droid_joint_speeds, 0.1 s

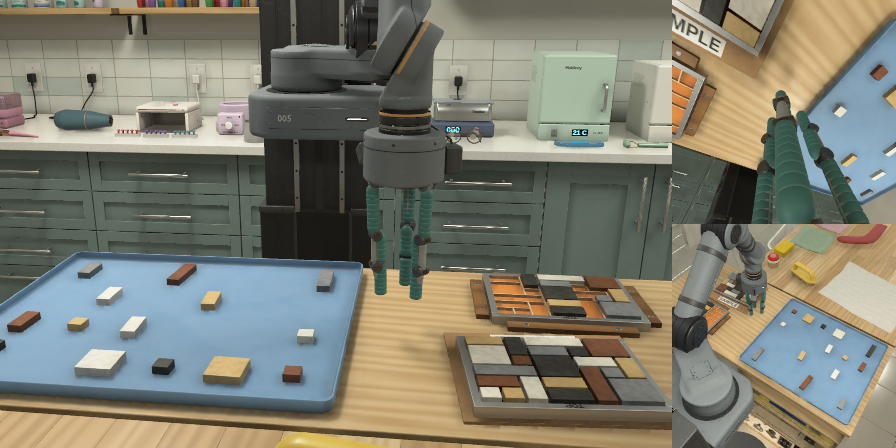R joints -63 55 47 101 -9 37 -79, 516 198 74, 1 0 -100, 98 -20 1, 38. Torso joints 860. Base. Camera 1324 215 406, -95 -12 -30, -12 99 0

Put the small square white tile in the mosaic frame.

[0.44, 0.03, 0.04, -0.07, 0.00, 0.03, -0.49, 0.71, 0.000, 0.000, 0.000, 0.00]
